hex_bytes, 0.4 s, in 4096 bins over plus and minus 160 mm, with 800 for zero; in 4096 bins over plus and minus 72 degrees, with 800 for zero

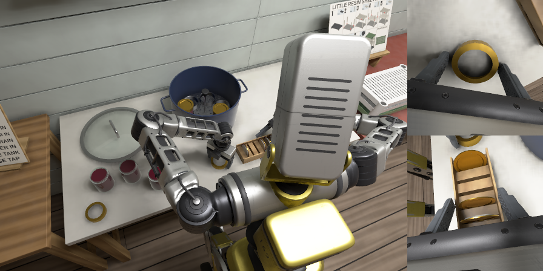R 277 872 593, -66 71 -25, -36 0 93, 76. L 83 915 526, 0 100 0, 82 0 -57, 88. Base. Camera 931, 1 81 58, 100 -2 0

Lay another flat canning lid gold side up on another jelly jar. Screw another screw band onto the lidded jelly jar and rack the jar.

7FB7FF8188087FA7FD4F67FE7F981E800800800336800800800
